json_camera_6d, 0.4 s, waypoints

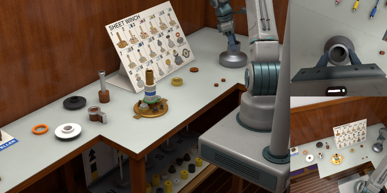R 405 -237 1854, 36 85 38, -25 49 -84, 58. Base. Camera 806, -4 -87 -49
{"arm": {"position": [0.405, -0.237, 1.854], "rotation": [0.899, -0.208, -0.385, -0.247, 0.485, -0.839], "gripper": 0.058}, "base": [0.000, 0.000, 0.000]}

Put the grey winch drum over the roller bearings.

{"arm": {"position": [0.375, -0.257, 1.811], "rotation": [0.920, -0.259, -0.295, -0.138, 0.490, -0.861], "gripper": 0.045}, "base": [0.000, 0.000, 0.000]}
